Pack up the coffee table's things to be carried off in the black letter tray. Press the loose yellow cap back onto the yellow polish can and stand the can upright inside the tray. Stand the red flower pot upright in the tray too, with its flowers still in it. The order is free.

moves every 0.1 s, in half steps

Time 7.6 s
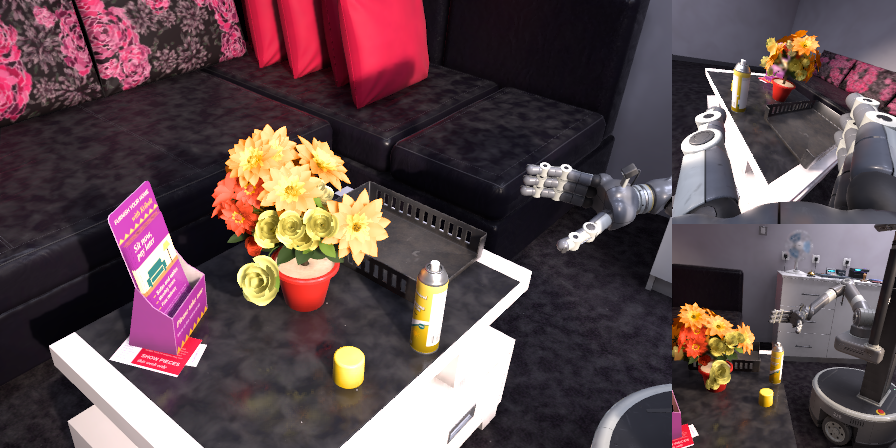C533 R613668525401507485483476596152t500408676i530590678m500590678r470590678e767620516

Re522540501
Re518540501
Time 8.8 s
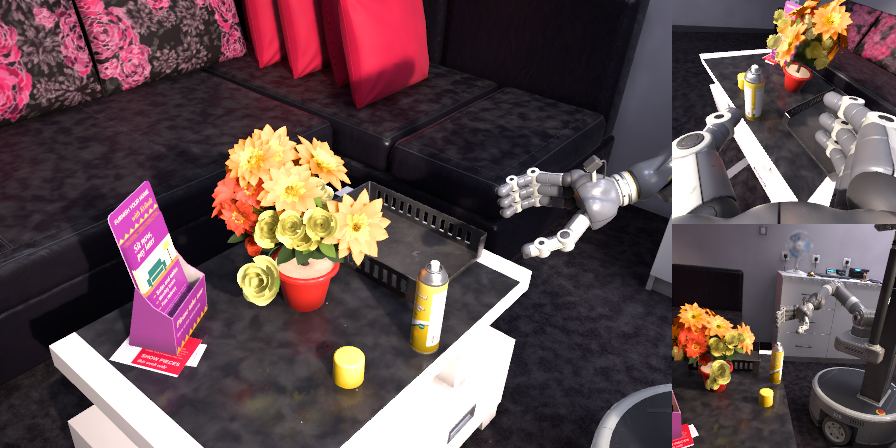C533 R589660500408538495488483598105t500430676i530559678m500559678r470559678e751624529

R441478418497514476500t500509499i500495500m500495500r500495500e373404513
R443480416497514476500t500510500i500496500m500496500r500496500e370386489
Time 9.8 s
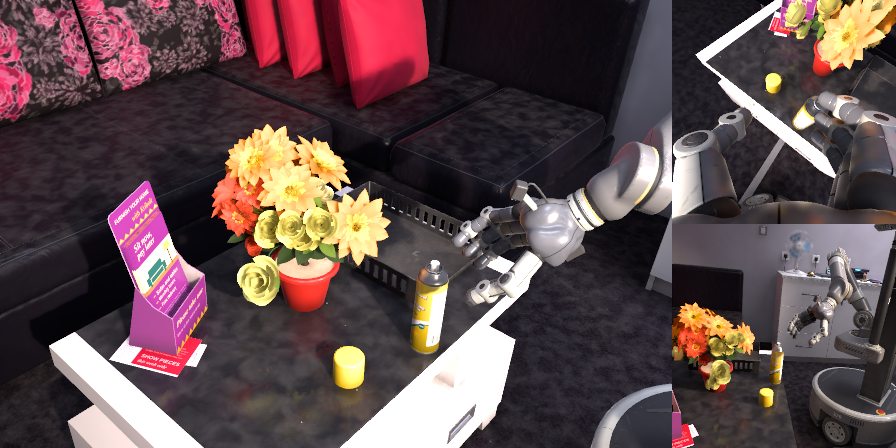C533 R562656457429569513512493599087t500444676i530554678m500554678r470554678e687574501

R458506444494512488500
R458508448494512488500e423508465
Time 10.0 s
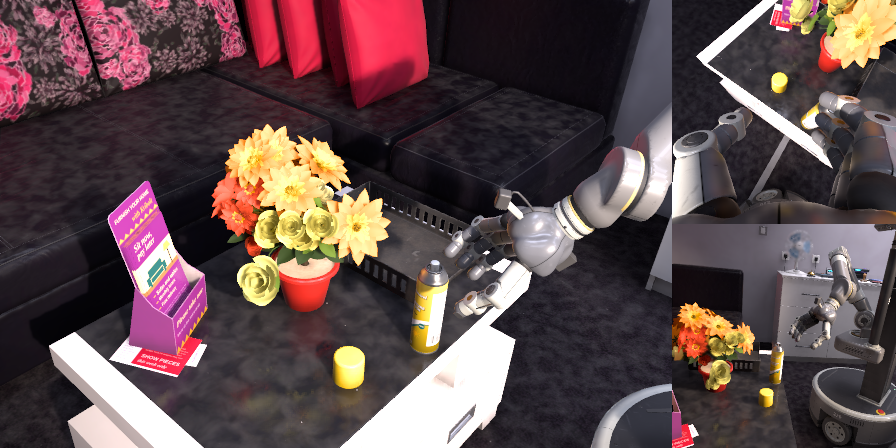C533 R556657449435574516517494598088t500443676i530554678m500554678r470554678e679573494

R458512452494512488500e412532491
R451522458492514488500e404544497
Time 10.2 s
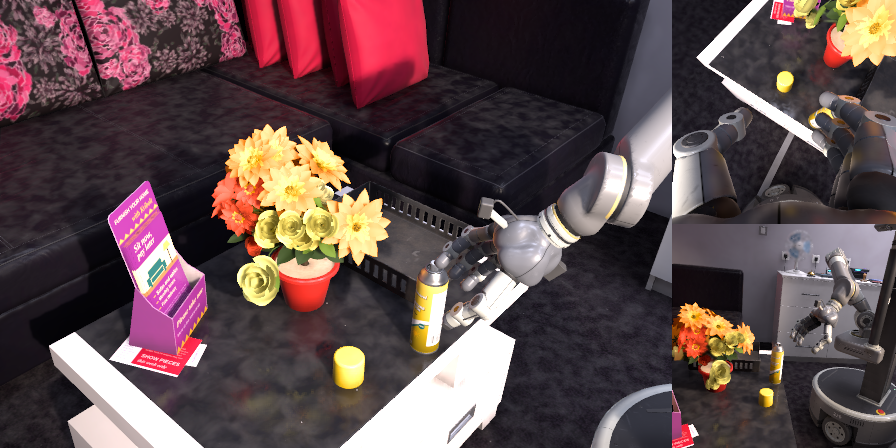C533 R551659444439578517522496597088t500443676i530555678m500555678r470555678e669576492

R441534468493516486500e401546484
R435546478491518484500e401550474
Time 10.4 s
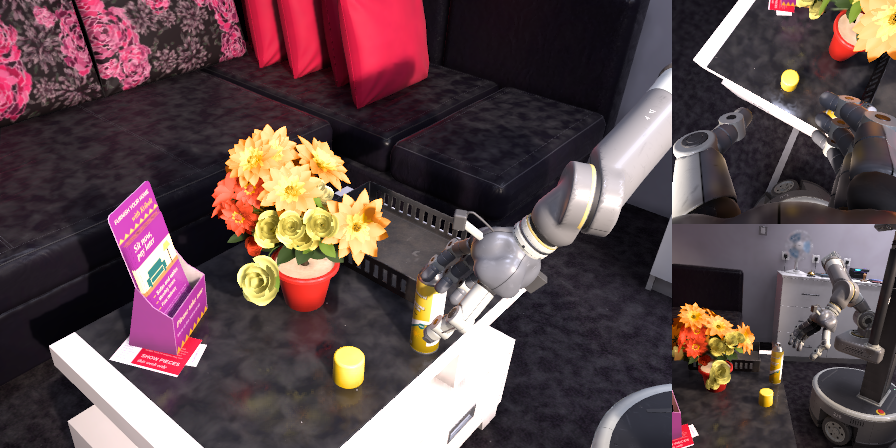C533 R546662442444581518527497596088t500443676i530555678m500555678r470555678e658581491

R432556500491516484500
R435562524491512484500
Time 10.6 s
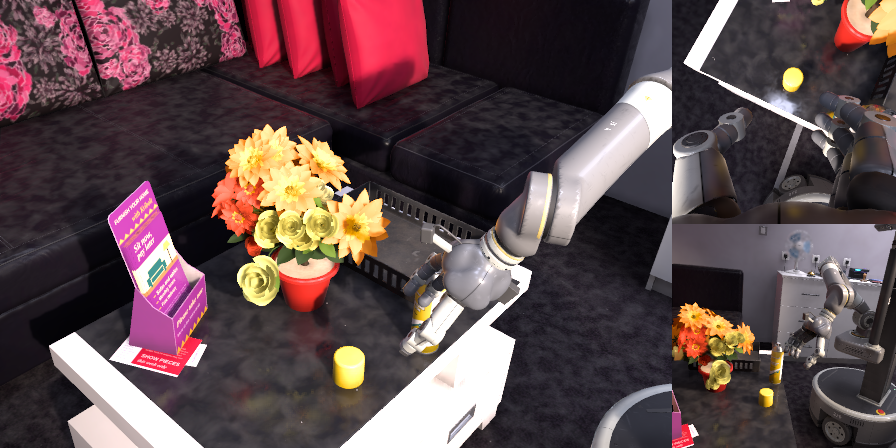C533 R539668441451585519533498594088t500443676i530555678m500555678r470555678e648587488

R442564542492510488500
R454558546494506492500
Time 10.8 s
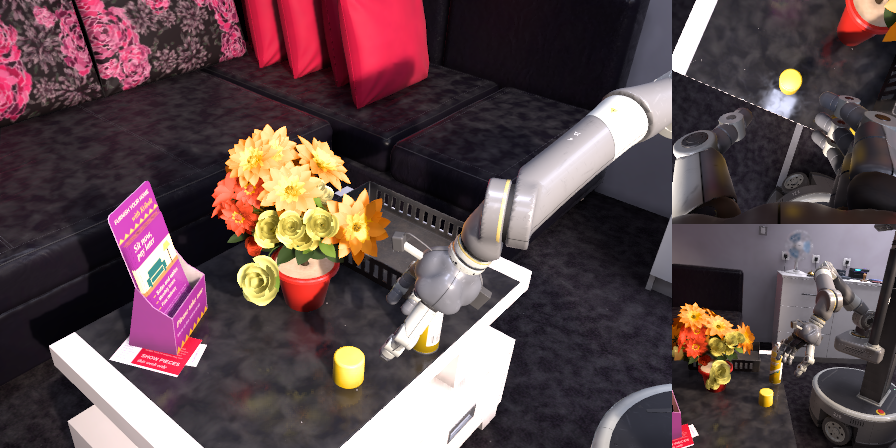C533 R532675445457589518537499593088t500443676i530555678m500555678r470555678e641594489

R469546539496502496500
R481532525498502498500
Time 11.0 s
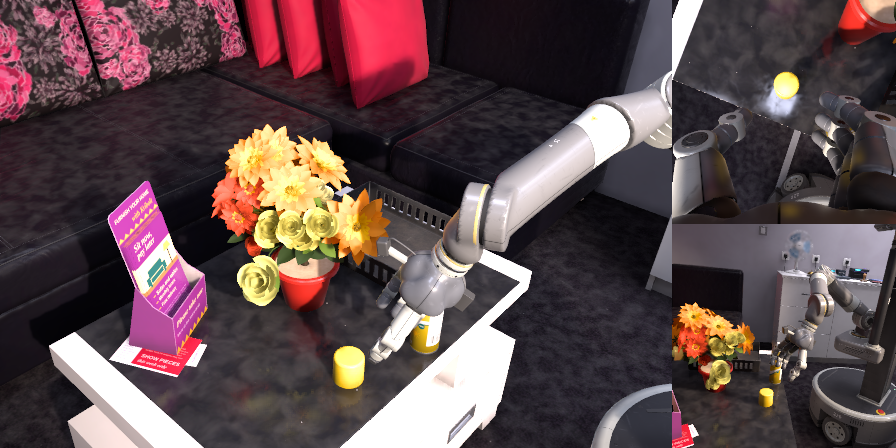C533 R528681449460590517538500593088t500443676i530555678m500555678r470555678e638599490

R492514512
R498502504500500502500
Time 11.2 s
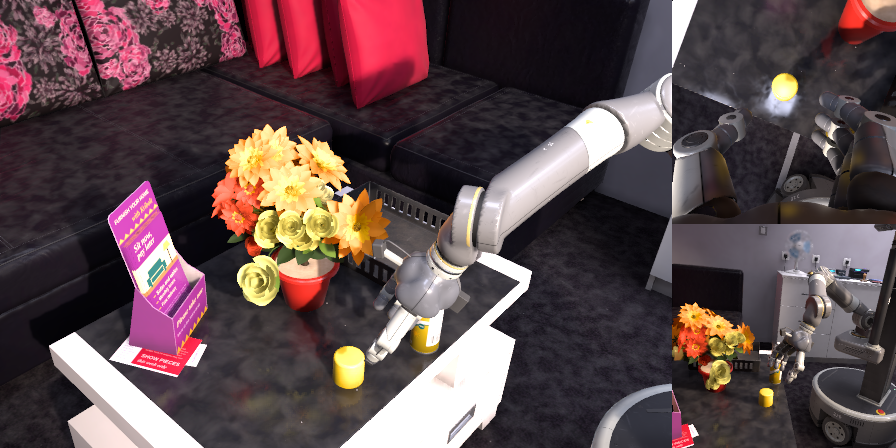C533 R527683451460590517538500592088t500443676i530555678m500555678r470555678e637601491

hold
R500500500
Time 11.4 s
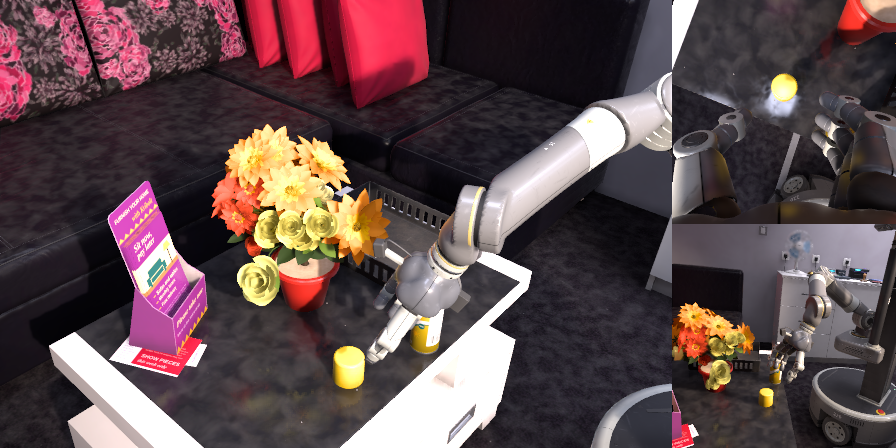C533 R527683451460590517538500592088t500443676i530555678m500555678r470555678e637601491

R498502500t500504500i500496500m500496500r500496500
R494510502t500505500i500495500m500495500r500495500
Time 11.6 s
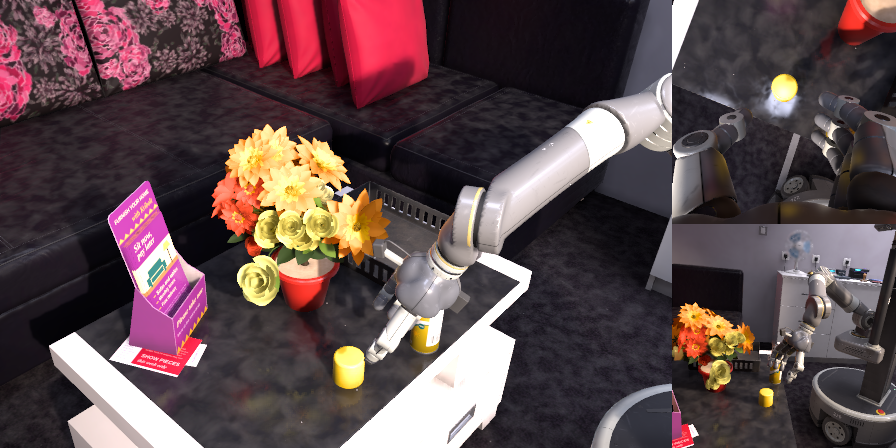C533 R527683451460590517538500592087t500444676i530554678m500554678r470554678e637601491

R490522506i500495500m500495500r500495500
R482542513t500505500i500495500m500495500r500495500e482532509
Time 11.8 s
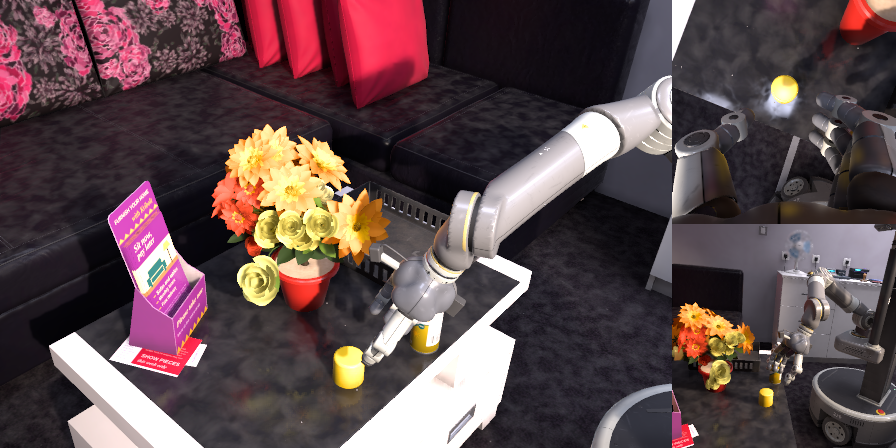C533 R525687452460590517538500592079t500448676i530550678m500550678r470550678e636602491

R475556519t500502500i500499500m500499500r500499500e478544511
R469560517t500510499i500495500m500495500r500495500
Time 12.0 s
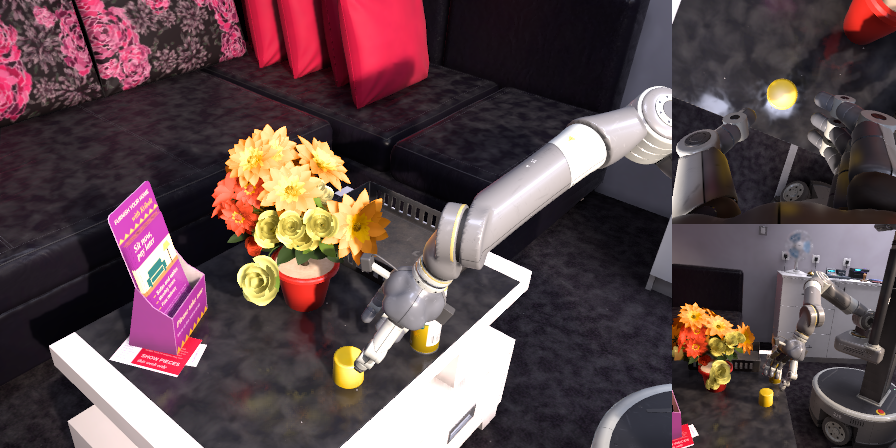C533 R522694454460590517538500592076t500449676i530548678m500548678r470548678e633607492

R466556513t500502500i500498500m500498500r500498500
R468546511t500509499i500494500m500494500r500494500
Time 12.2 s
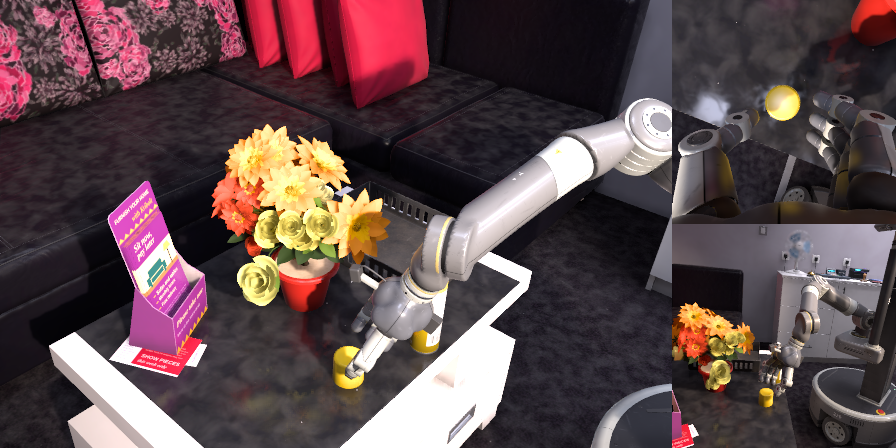C533 R518700455460590517538500592070t500453676i530546678m500546678r470546678e630612492

R474538509t500498500i500501500m500501500r500501500
R480528505i500501500m500501500r500501500
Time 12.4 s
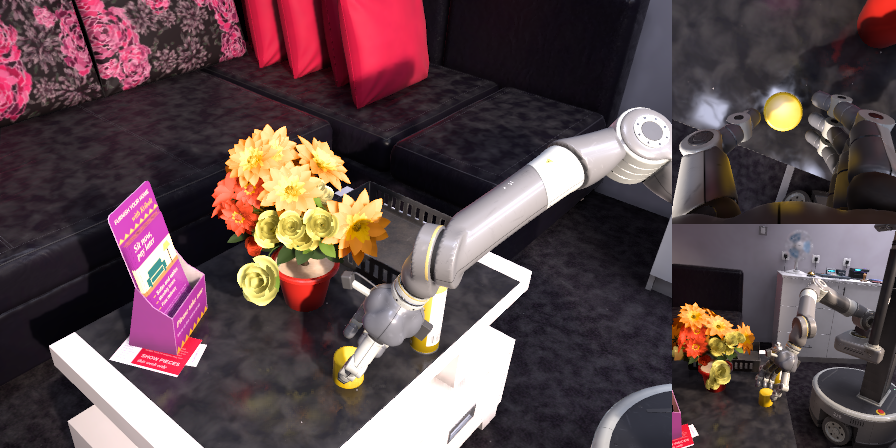C533 R515704456460590517538500593067t500454676i530545678m500545678r470545678e627616491

R488524506
R494512504
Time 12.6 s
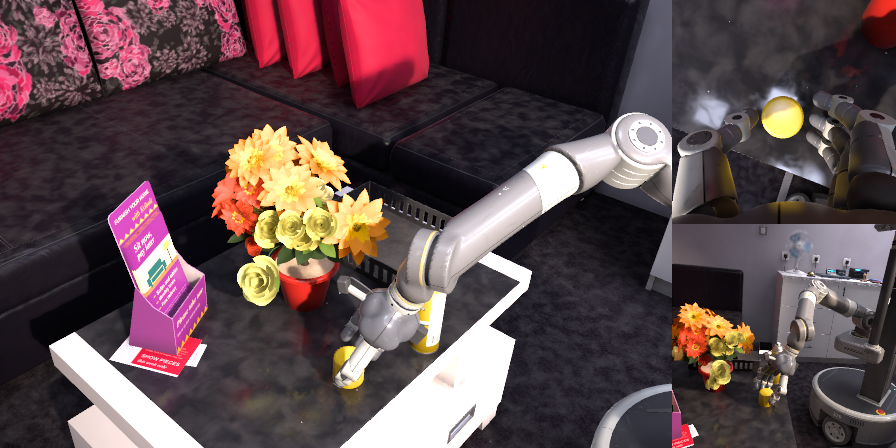C533 R514706457460590517538500592071t500452676i530546678m500546678r470546678e626618491

hold
hold
hold
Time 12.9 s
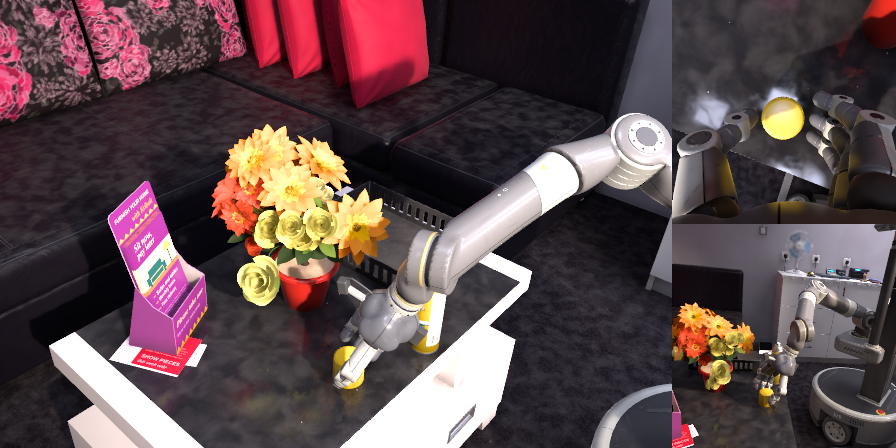C533 R514706457460590517538500592071t500452676i530546678m500546678r470546678e626618491

Rt500504500i500496500m500496500r500496500
Rt500512500i500488500m500488500r500488500
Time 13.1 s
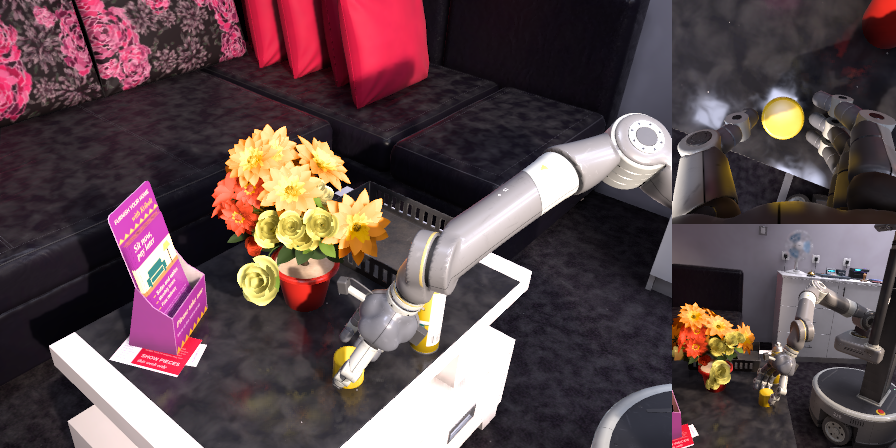C533 R514706457459590517538500592070t500452676i530546678m500546678r470546678e626618491

Rt500512500i500488500m500488500r500488500
Rt500512500i500488500m500488500r500488500
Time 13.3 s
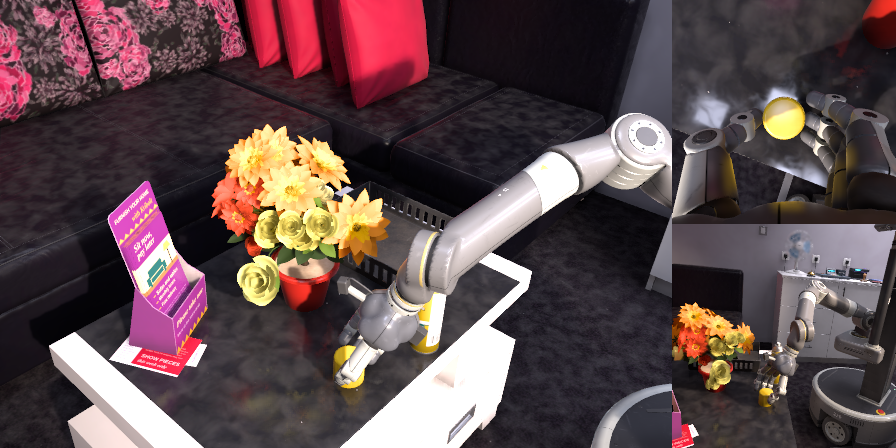C533 R514706457459590517538500592055t500460676i530537678m500538678r470537678e626618491

Rt500504500i500488500m500497500r500488500
Rt500498500i500488500m500500499r500488500
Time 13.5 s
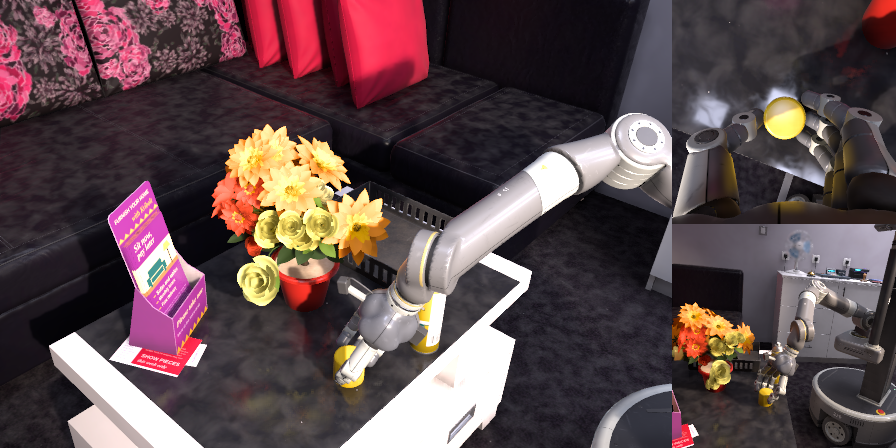C533 R514706457459590517538500592052t500462676i530531678m500537679r470531678e626618491

Ri500488500m500500499r500488500
Rt500504499i500501499m500497499r500500499
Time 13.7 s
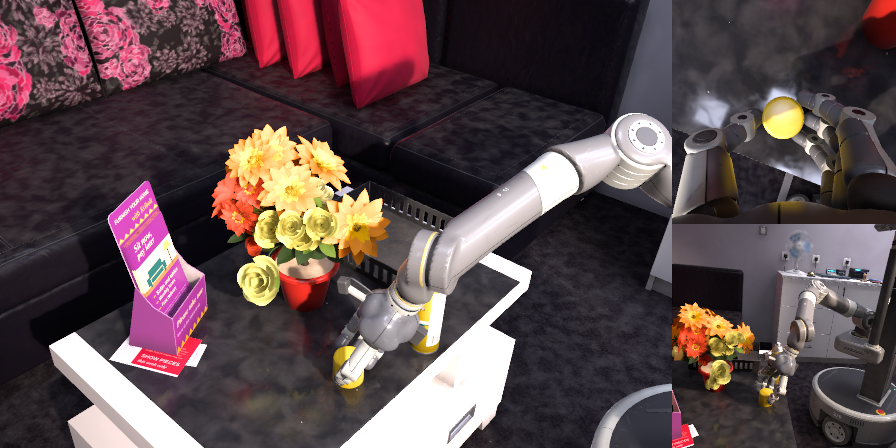C533 R514706457459590517538500592055t500459676i530524679m500537678r470523678e626618491

Rt500511498i500502499m500495499r500502499
Rt500516497i500500499m500493499r500501499
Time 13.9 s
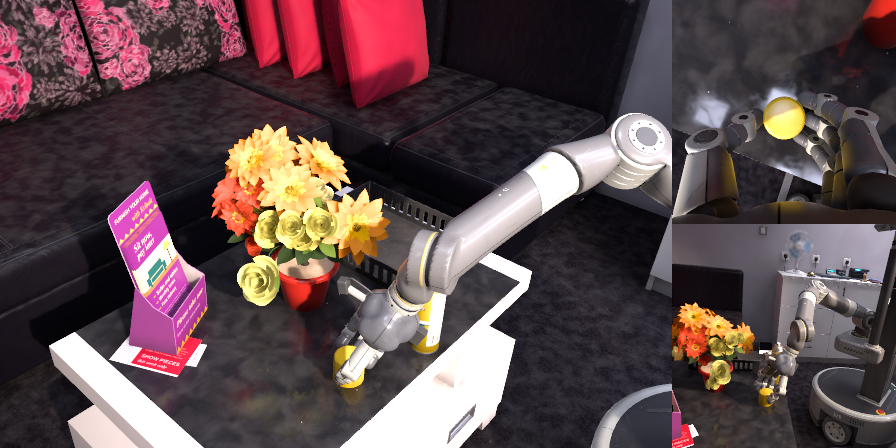C533 R514706457459590517538500592052t500462676i530528678m500537678r470525678e626618491

Ri500496499r500497499
R500498500i500494499m500491499r500495499
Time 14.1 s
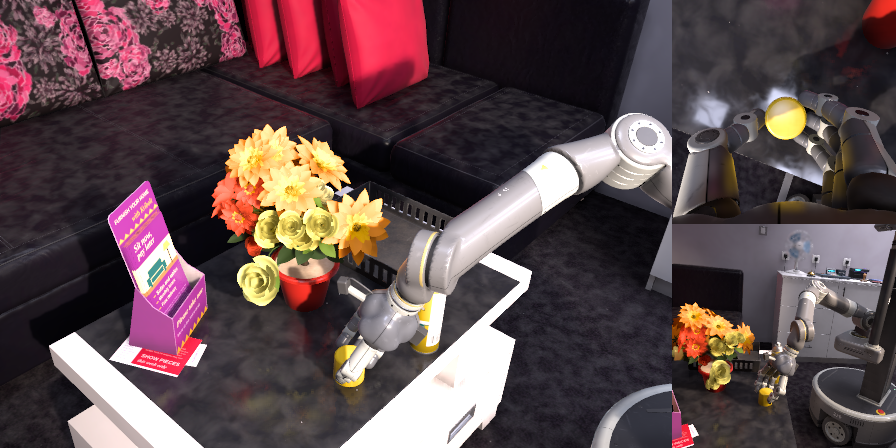C533 R514706457460590517538500592050t500464676i530528678m500538678r470525678e626618491

R500496500i500493498m500490498
R500484500
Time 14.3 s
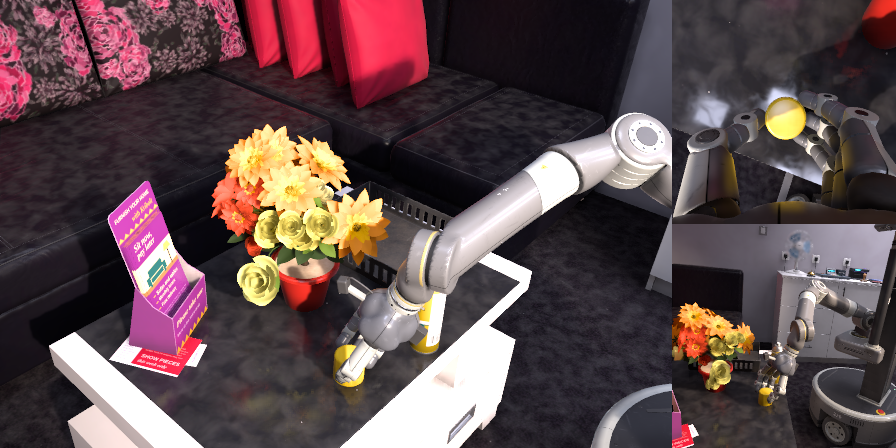C533 R514705457460590517538500592050t500464676i530527678m500537678r470524678e626618491

R504470502500498500500
R510446504500490500500
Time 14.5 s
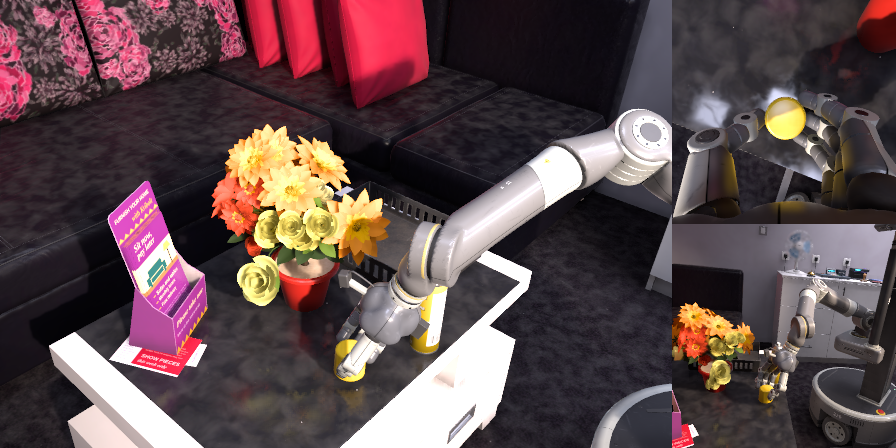C533 R514703457459590516537500593049t500464676i530527678m500537678r470524678e627617491

R516428509500484498500
R522416511500482498500e533470529
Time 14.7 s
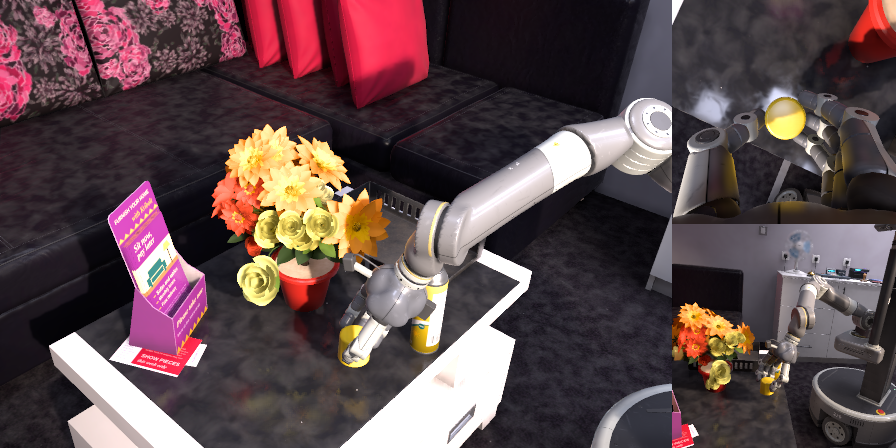C533 R516695458459590514532500595049t500464676i530527678m500537678r470524678e630613493

R526412511500478498500
R526410513500476498500
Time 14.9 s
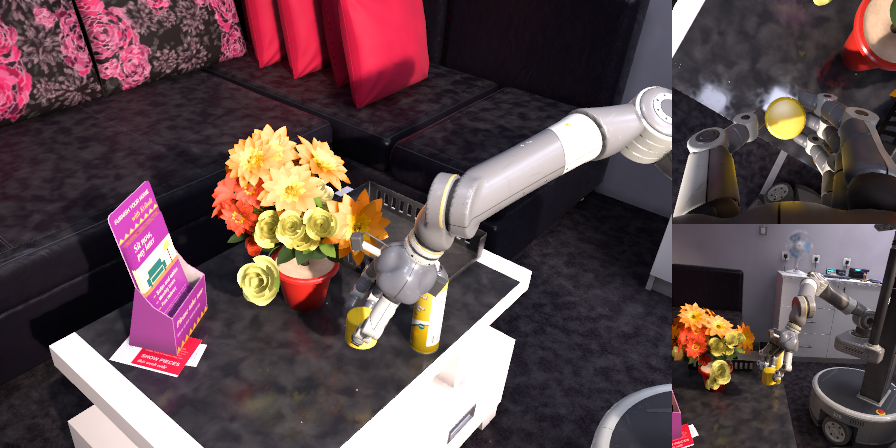C533 R520682459458590510521499598049t500464676i530527678m500537678r470524678e635609497

R523410517500476496500
R525414525500476496500
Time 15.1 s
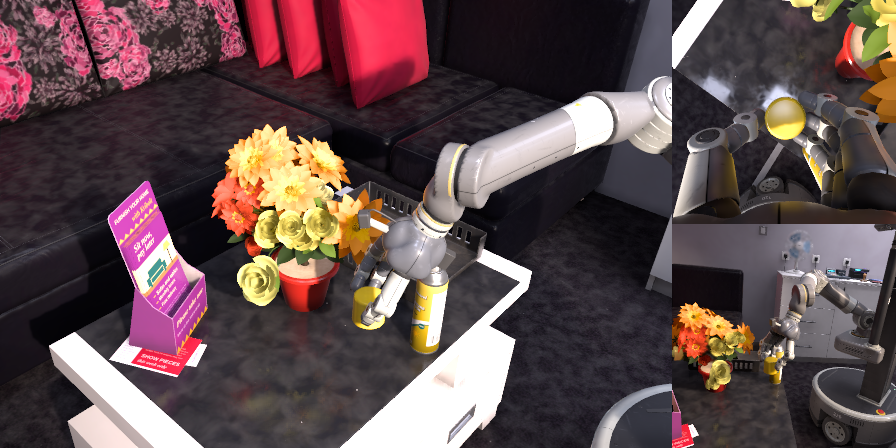C533 R522672461458591506512499599049t500464676i530527678m500537678r470524678e639606499

R527416533500476498500
R525424539500478498500e533490529
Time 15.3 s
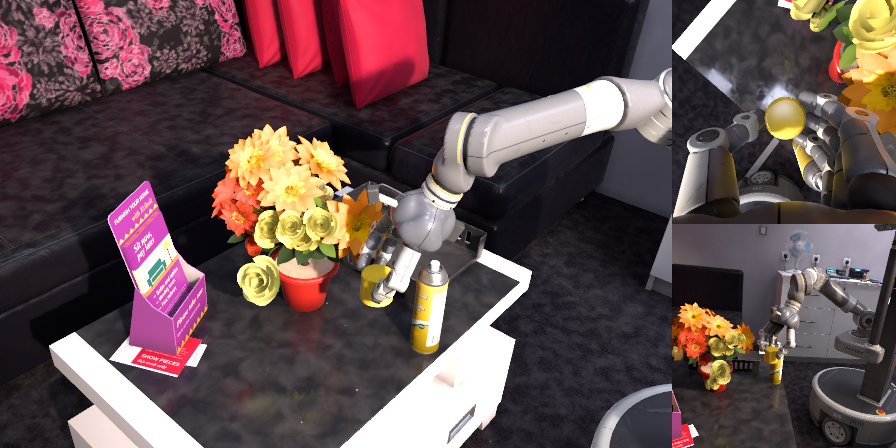C533 R525665464458591503505499600049t500464676i530527678m500537678r470524678e644603503

R523434539502480496500e527496525
R517452533500486496500
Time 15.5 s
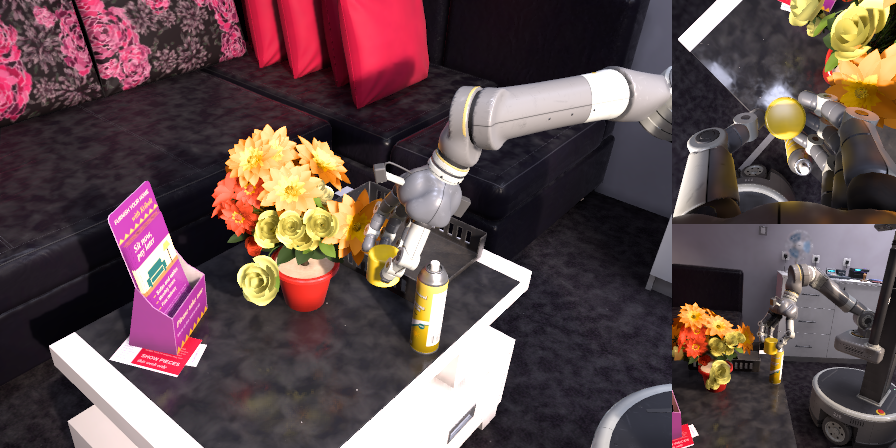C533 R528657469459591500496498600049t500464676i530527678m500537678r470524678e647603506

R511466522500490498500
R506484510
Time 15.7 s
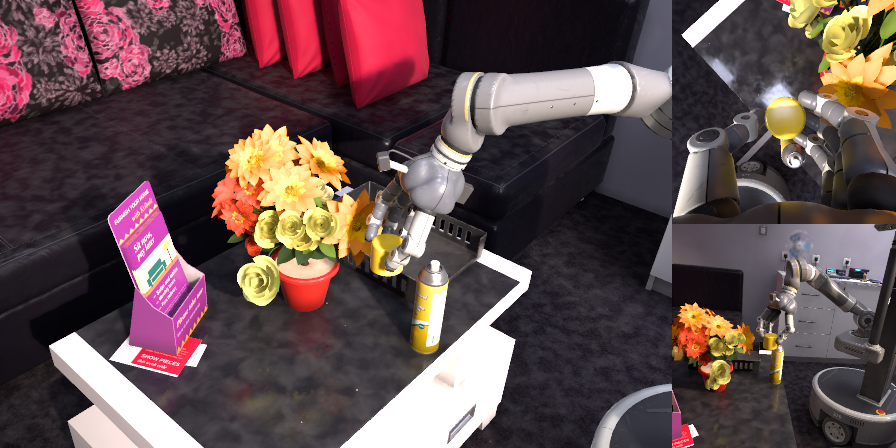C533 R529654471459591499493498600049t500464676i530527678m500537678r470524678e648602507

hold
hold
hold
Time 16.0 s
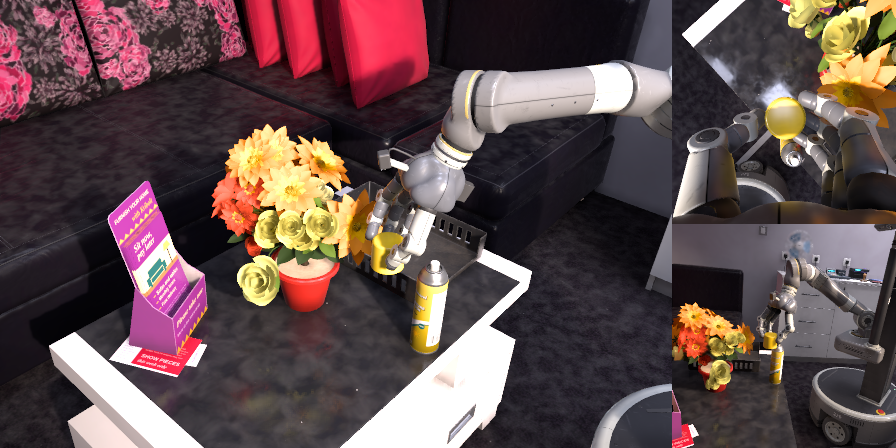C533 R529654471459591499493498600049t500464676i530527678m500537678r470524678e648602507

R514500507t500513497i500493498m500489498r500495498
R534500511t500522494i500489497m500485497r500491497
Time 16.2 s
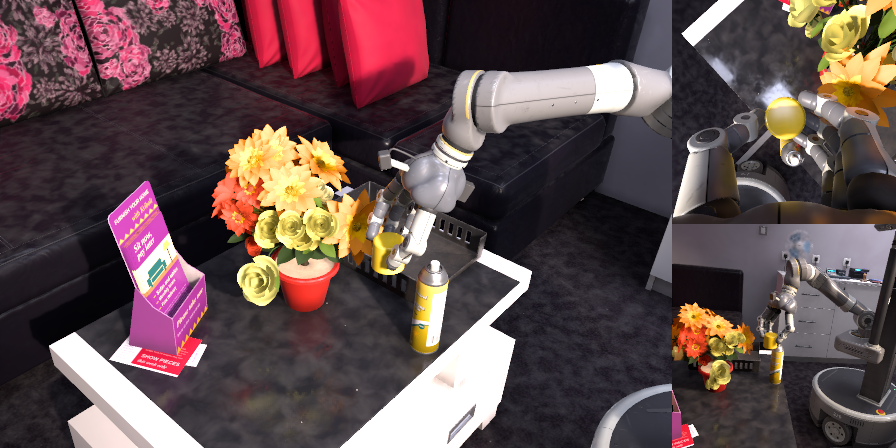C533 R530654471459591499493498600049t500464676i530527678m500537678r470524677e649602508

R555498518t500525492i500487496m500483496r500489496
R571500525t500526492m500482496r500488496
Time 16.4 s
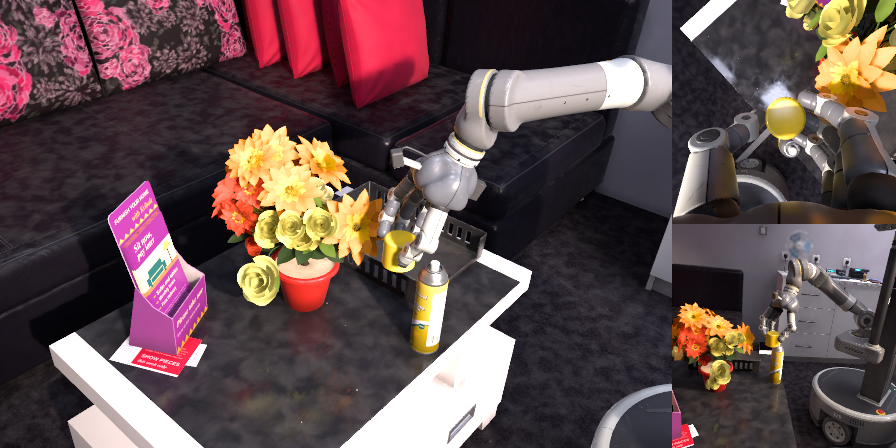C533 R536654473459591499493498600048t500465676i530526678m500536678r470523677e655600511

R577502529i500487496
R573508525m500482496e567494534
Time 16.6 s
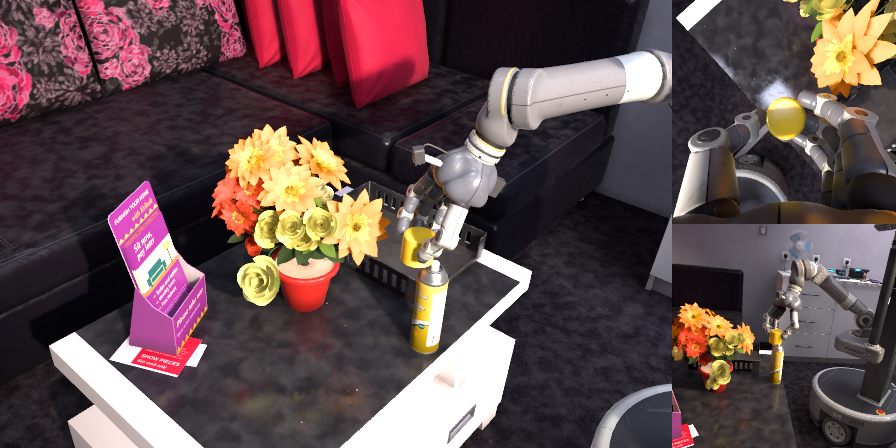C533 R542654475459591499493498600047t500466675i530526677m500536678r470523677e664597515

R547524516
R520540509
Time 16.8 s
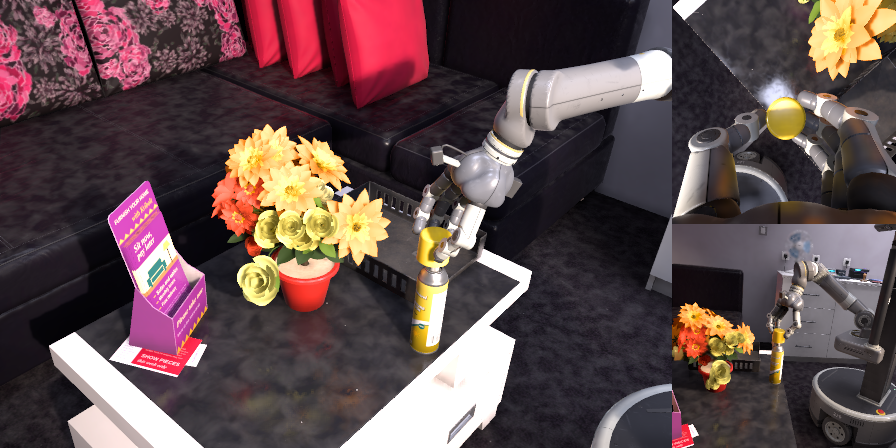C533 R550656478458591499493498600047t500466675i530526677m500536678r470523677e669598518

R504542502
R502534500
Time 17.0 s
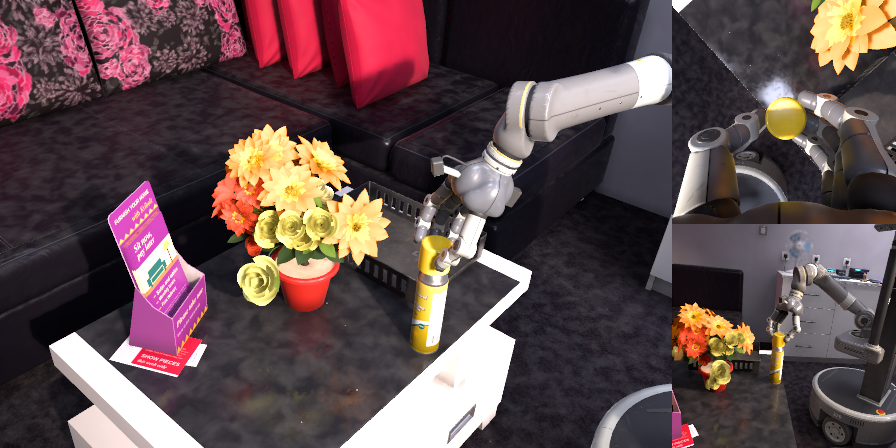C533 R551661479459591499493498600048t500466675i530526678m500537678r470523677e669599519

R502524498
R500518498
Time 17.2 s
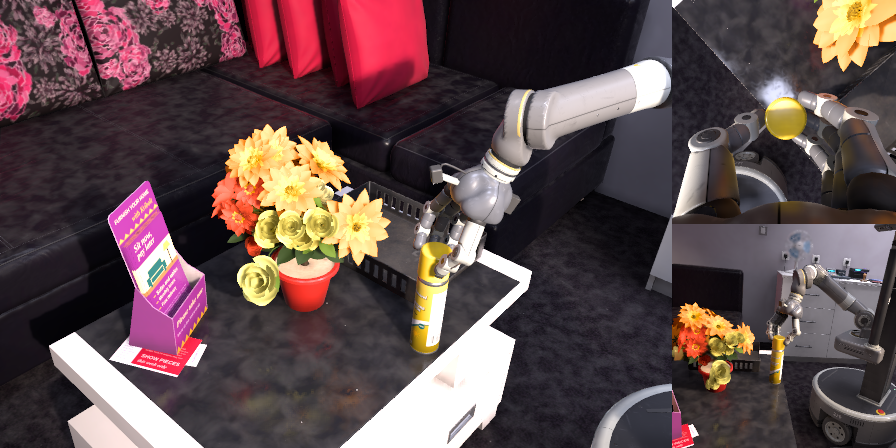C533 R551663478459591499493498600048t500465676i530526678m500537678r470523677e669600520

R500518500
R500518500
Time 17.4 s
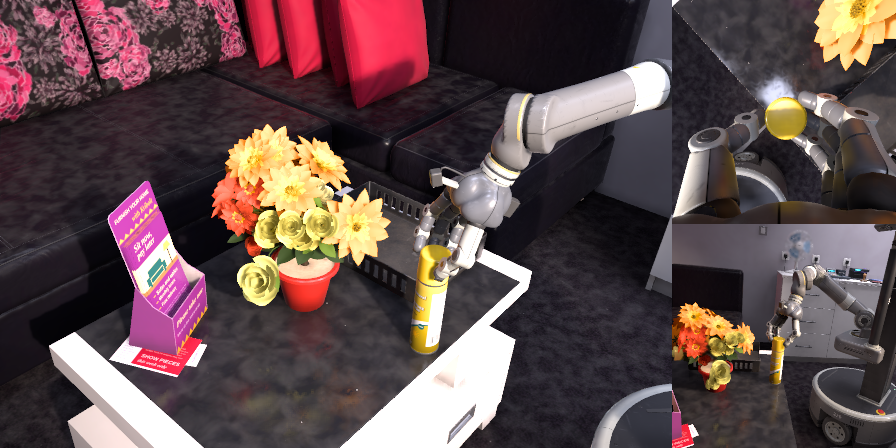C533 R551665478459591499493498600049t500465676i530527678m500537678r470523677e669600520

R500516500
R500516500
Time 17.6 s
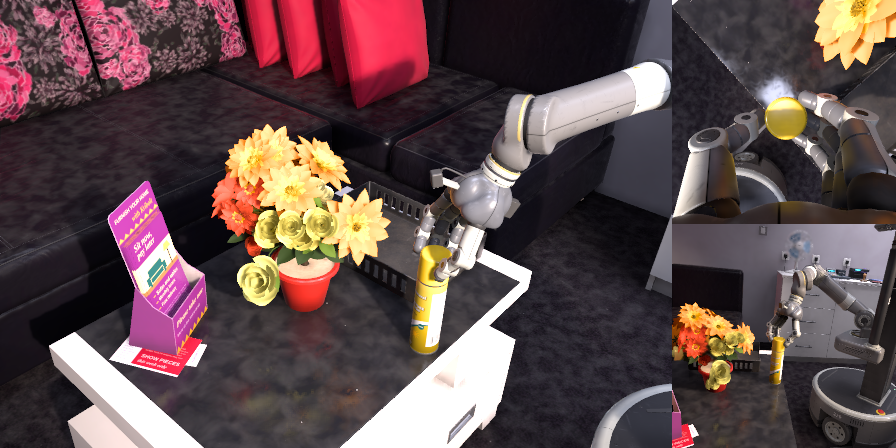C533 R551665478459591499493498600050t500465676i530527678m500538678r470523677e669600520

hold
hold
R500504500t500526491i500486496m500482496r500489497
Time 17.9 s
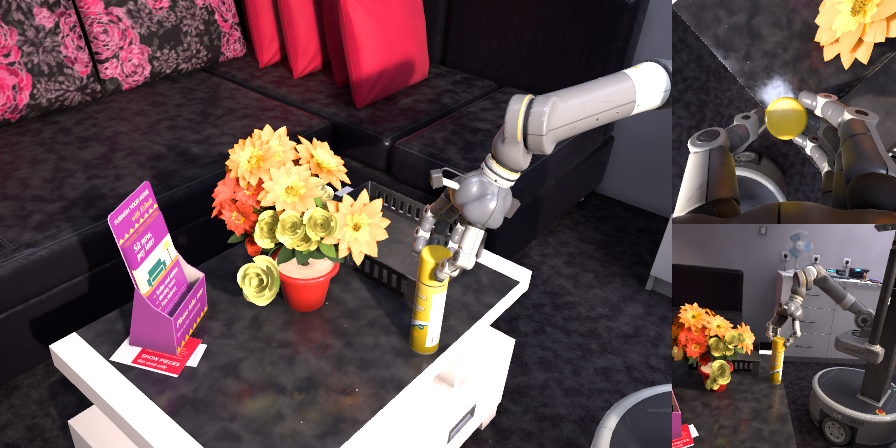C533 R551665478459591499493498600050t500465676i530527678m500538678r470523677e669600520

R500490500
R498468502
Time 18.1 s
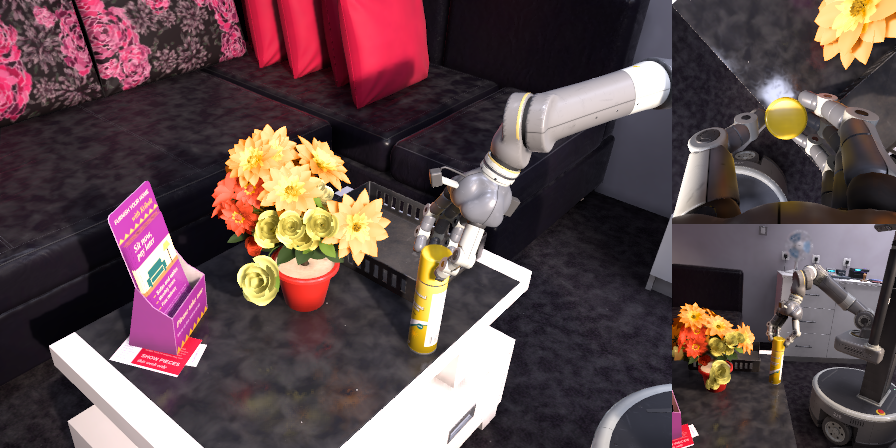C533 R551664478460592499493498600050t500465676i530527678m500538679r470523677e669600520

R498450500
R500452500e504488494
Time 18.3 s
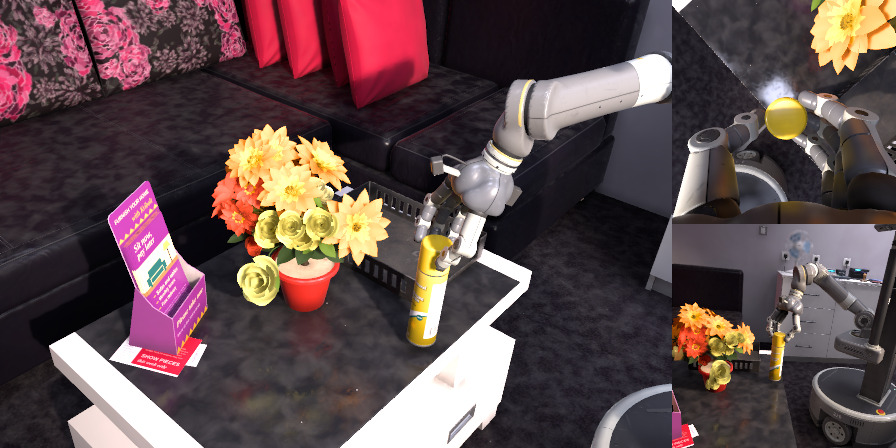C533 R551658478459591499493498600050t500465676i530527678m500538679r470523677e669598519

R502464500
R502480500
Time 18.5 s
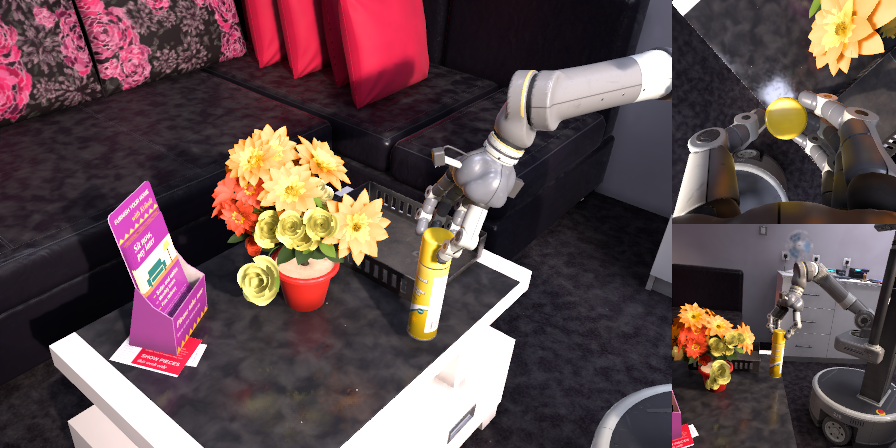C533 R551655478459591499493498600050t500465676i530527678m500538679r470524677e670597518

hold
hold
hold
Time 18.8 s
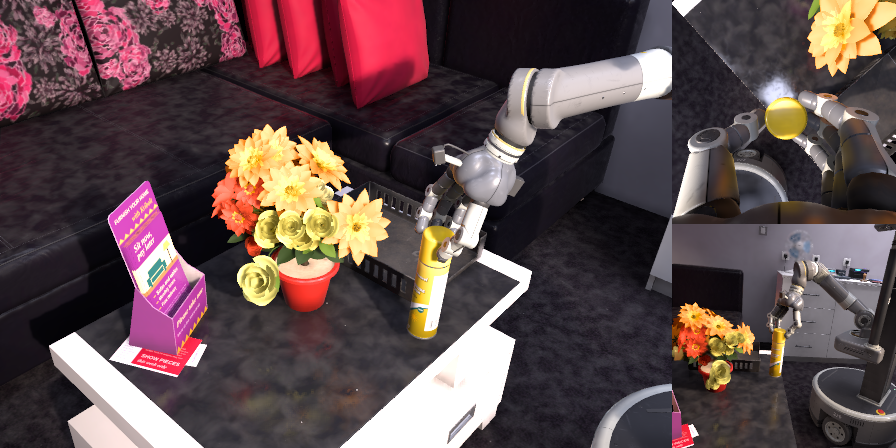C533 R551655478459591499493498600050t500465676i530527678m500538679r470524677e670597518

R510496512500504500500
R521496527500508500500
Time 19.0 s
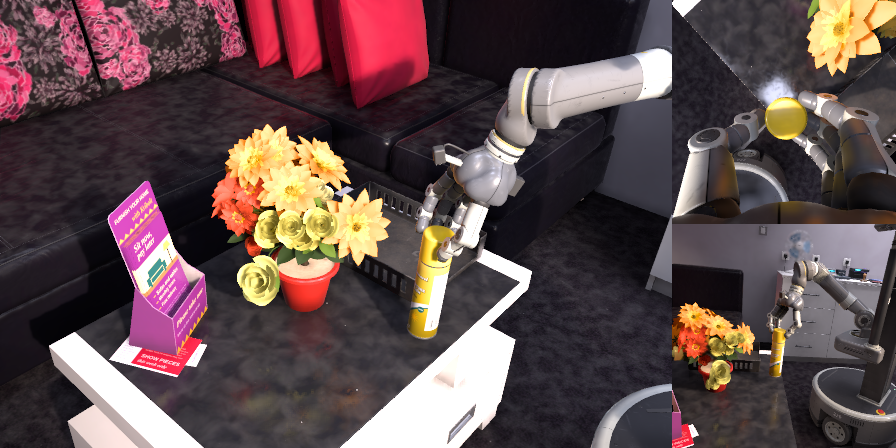C533 R551655479460591499493498600050t500465676i530527678m500538679r470524677e670597518

R536494545500514500500
R548496560500518498500
